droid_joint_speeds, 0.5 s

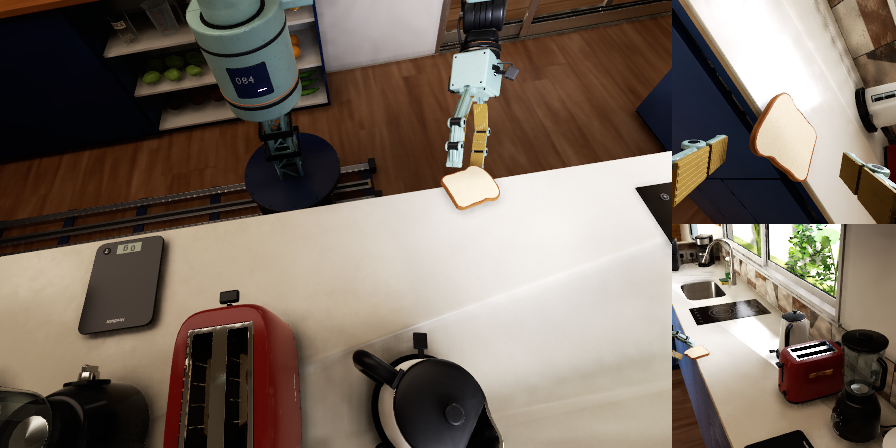R joints -62 55 113 87 -51 104, 613 544 28, 77 -22 -61, 37 -62 69, 144. Torso joints 217. Camera 1103 237 720, -48 -3 -88, 12 99 -10

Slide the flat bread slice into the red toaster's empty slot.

[-0.11, 0.19, -0.08, 0.02, -0.43, -0.42, 0.36, 0.000]
